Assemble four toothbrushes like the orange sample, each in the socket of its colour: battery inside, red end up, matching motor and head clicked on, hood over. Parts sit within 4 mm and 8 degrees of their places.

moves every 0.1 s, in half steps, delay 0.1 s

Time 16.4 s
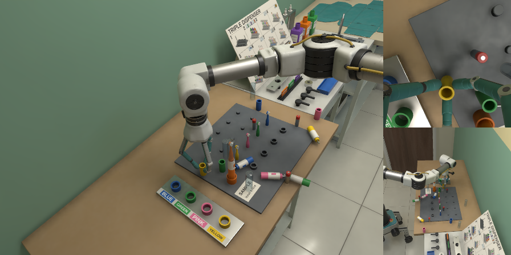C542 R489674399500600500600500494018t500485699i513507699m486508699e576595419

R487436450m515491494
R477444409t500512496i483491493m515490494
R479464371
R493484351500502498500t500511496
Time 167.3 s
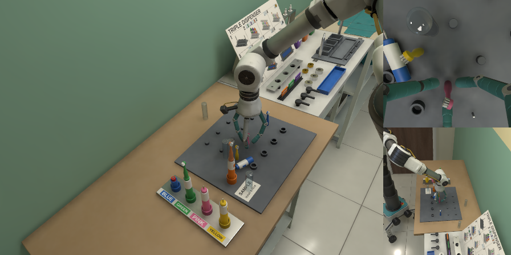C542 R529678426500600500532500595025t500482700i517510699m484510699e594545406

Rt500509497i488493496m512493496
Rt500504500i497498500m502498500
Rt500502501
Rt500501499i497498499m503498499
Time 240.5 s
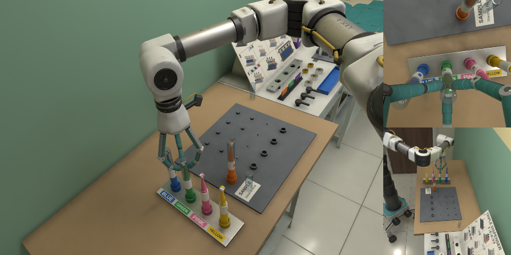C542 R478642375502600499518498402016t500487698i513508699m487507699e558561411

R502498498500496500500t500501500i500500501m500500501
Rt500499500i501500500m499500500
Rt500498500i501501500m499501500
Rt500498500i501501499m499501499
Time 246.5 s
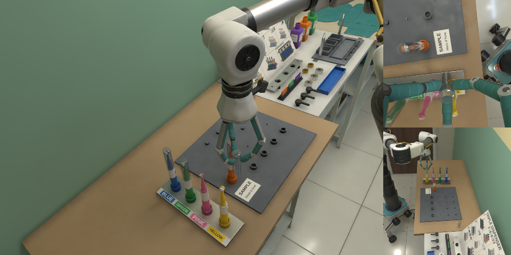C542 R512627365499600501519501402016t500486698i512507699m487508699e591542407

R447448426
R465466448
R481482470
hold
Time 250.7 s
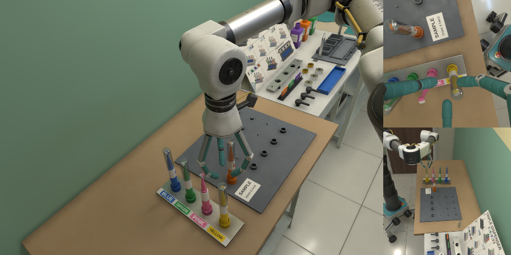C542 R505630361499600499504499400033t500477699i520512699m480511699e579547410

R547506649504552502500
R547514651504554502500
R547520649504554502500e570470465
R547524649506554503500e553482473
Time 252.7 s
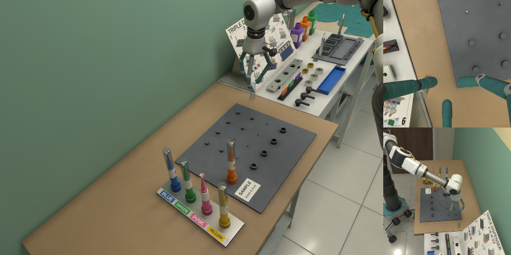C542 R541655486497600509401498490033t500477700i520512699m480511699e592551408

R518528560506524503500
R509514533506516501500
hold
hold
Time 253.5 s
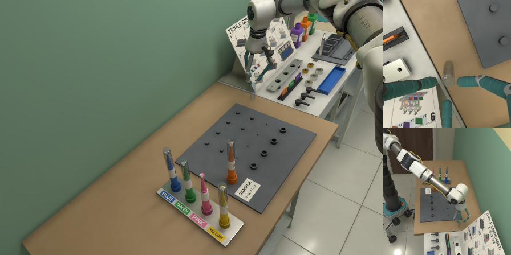C542 R545661500497599512400496507033t500477700i520512699m480511699e581559410

R502538480498500498500
R502552480
R502548484
R501530488
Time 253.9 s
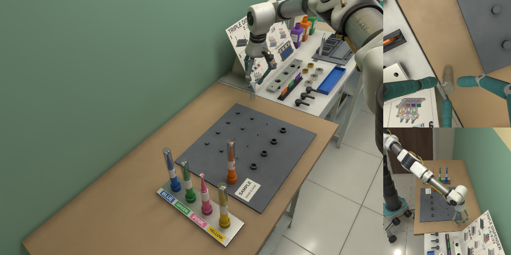C542 R545666499498599512400497507033t500477700i520512699m480511699e579560411

hold
hold
hold
hold
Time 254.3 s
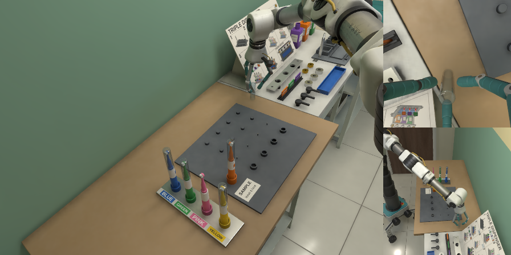C542 R545671499498599512400497507033t500477700i520512699m480511699e577562411

R501494488500498500500t500505500i496498500m504498500
R501492488500496500500
Rt500505500i496498500
Rt500505500i496498500m504498500
R501494488500498500500t500501500i499499500m501499500
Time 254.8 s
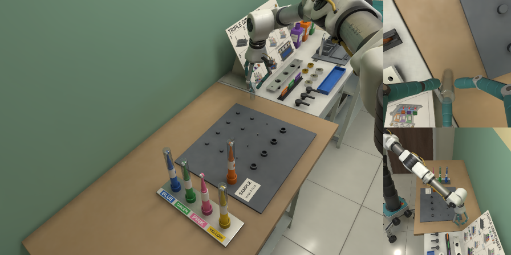C542 R545671499498599512400497505024t500482700i516510699m484509699e577562411

R500492484t500506498i493496498m507496498
R495478471500492500500t500512495i485491494m515491494
R489462453498484498500t500518494i478487491m522487491
R476448421498468498500t500516494
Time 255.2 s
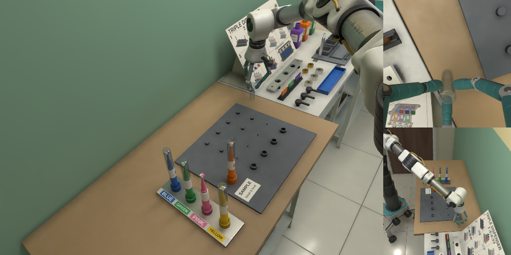C542 R544669497497599512400497503017t500486698i513508699m487508699e578562411

R461440390496454496500
R447436368496444496500t500515495
R442436357496438496500
R440440355496438498500
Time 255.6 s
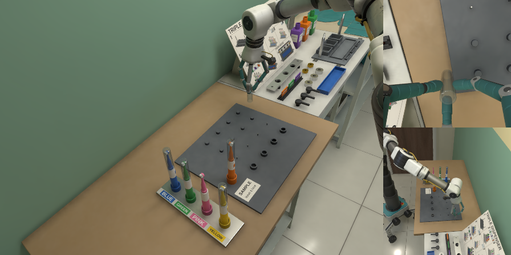C542 R538660480497599510403499478016t500487698i513508699m487507699e590551408

R440442355494436497500
R440442355494436497500
R440444355494436497500
R440444355496436500500e517482490
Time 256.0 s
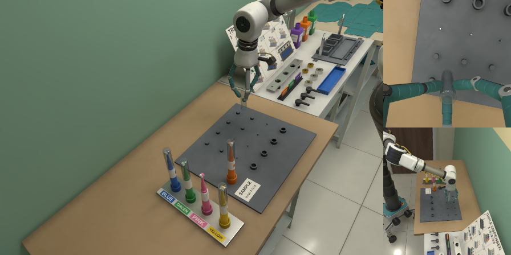C542 R529651457496600507417500444016t500487698i513508699m487507699e599542404

R442446357496438500500e515490491
R442444357496438500500e511496495
R442446357496438500500e500498500
R440446355496436500500e494500503
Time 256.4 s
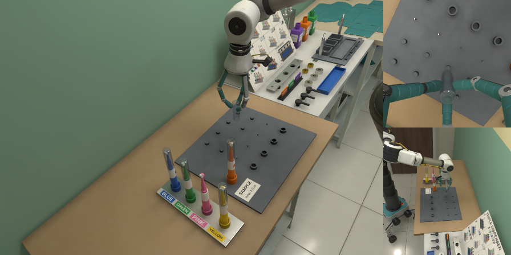C542 R519642433494600504442500419016t500487698i513508699m487507699e602538402

R442446355496436500500i480487491m521489491e487502507
R442446355496436502500e481508510
R442446355498436502500e470514515
R440448357498438504500e458522520
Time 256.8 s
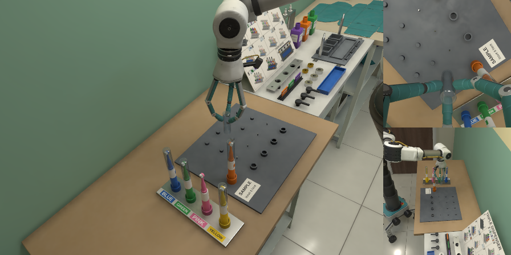C542 R509634409493600500475498403016t500487698i513508699m487508698e601537402

R442448357498438504500
R442448357498438504500
R442448357498438504500
R447452368498442504500
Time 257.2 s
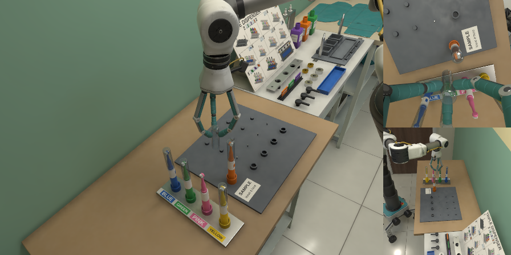C542 R500625386492600497511498401016t500487698i513508699m487508698e593541406

R452458383498448504500
R463466406500458504500
R473472429500470504500
R484482456500482502500
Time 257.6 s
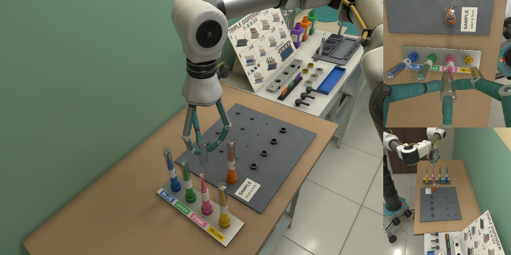C542 R492619367491599494539498408016t500487698i513508699m487508698e579547410

R494490477
hold
hold
hold
R500514500498500496500
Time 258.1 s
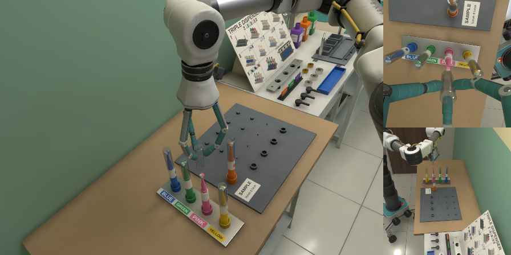C542 R490618363491599493544498410016t500487698i513508699m487508698e574550411

R498532504499500492500
R498542504499500490500t500514496i479487491m521488491
R500542502
R502546498
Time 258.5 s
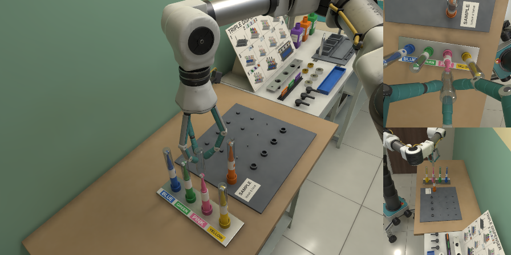C542 R490622364495600493544496410016t500486698i513508699m487508698e572551411

R502554496
R502566496
R500572496
R502568496
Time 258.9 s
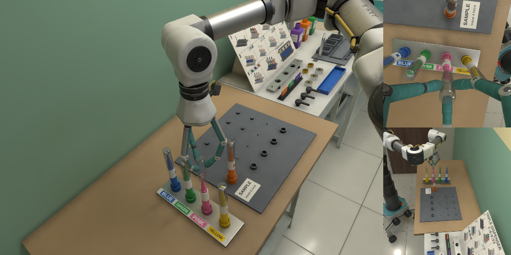C542 R490631364496600493544495410016t500486699i513508699m487507698e571552411

R502558496
R502536496
hold
hold
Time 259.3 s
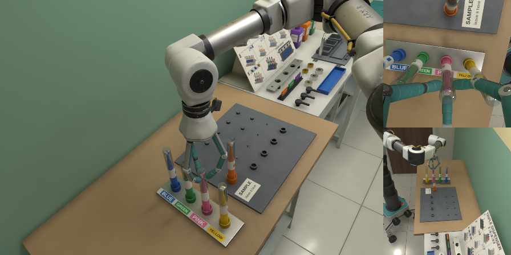C542 R490641364496600493544495410016t500486699i513508699m487507698e569553411

R502498498
hold
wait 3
R502498496500498500500t500507498i489494496m511494496
R502498496500496500500t500500499i500500501m500500501
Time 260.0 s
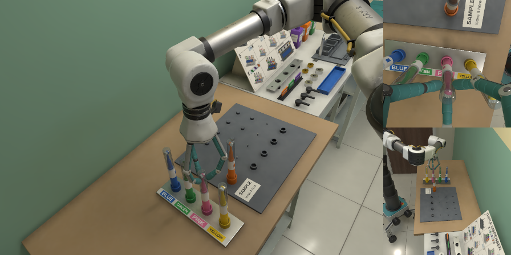C542 R490642364496600493544495410016t500486699i513508699m487507698e569553411

Rt500499500i501500500m499500500
Rt500499500i501501500m499501500
Rt500498500i501501499m499501499
R502492498t500498500i502501500m498501500
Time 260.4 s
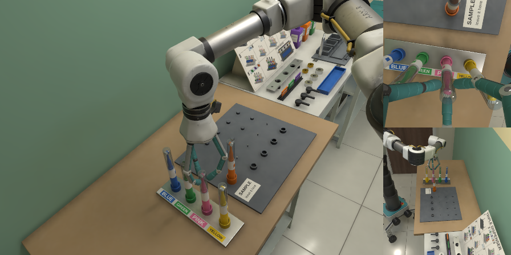C542 R490642364496600493545495411021t500484699i515509699m485508699e569553411

R502472498t500491500i507504500m493504500
R505446494t500486501i511506501m489506501e512496497
R516418478502500500500i510505500m490506500e514498497
R535402455506500499500m494503500e512500499
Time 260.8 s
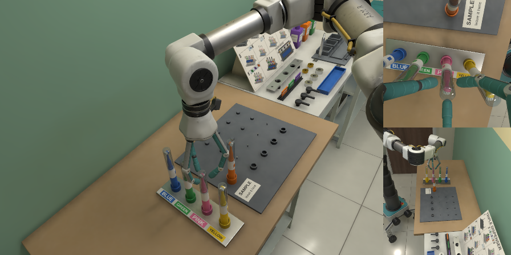C542 R490639364496600493545495411037t500475699i521513699m479512699e570552411

R553402429508500497500
R567412410509498495500
R570430407507498495500
R567446414507500495500
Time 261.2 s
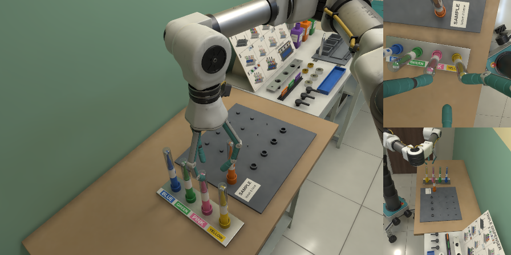C542 R497624355497600496545498411049t500469700i527515699m473515699e569553411

R555460431
R543472448504500496500
R526482466
hold
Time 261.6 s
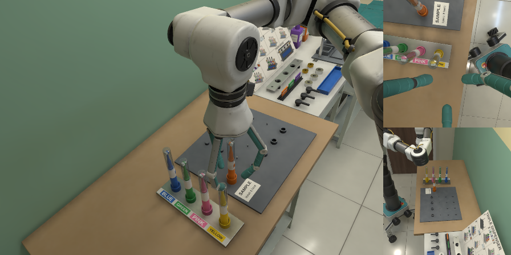C542 R507616343499600500545500411049t500469700i527515699m473515699e562556411

hold
hold
hold
hold
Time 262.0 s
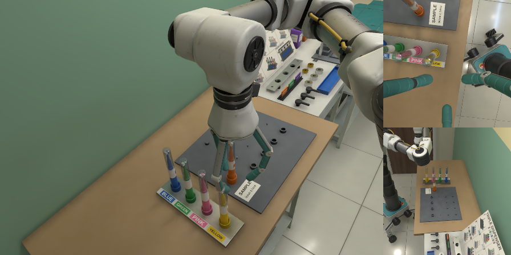C542 R509615341500600500546500411049t500469700i527515699m473515699e560557411

R502498496
hold
hold
hold
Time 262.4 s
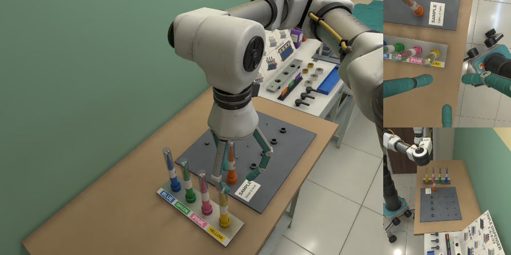C542 R509615341500600500546500411049t500469700i527515699m473515699e560557411

hold
hold
hold
hold
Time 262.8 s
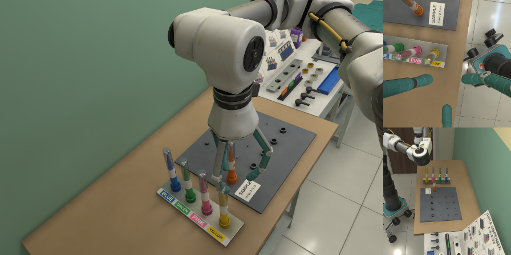C542 R509615341500600500546500411049t500469700i527515699m473515699e560557411

done
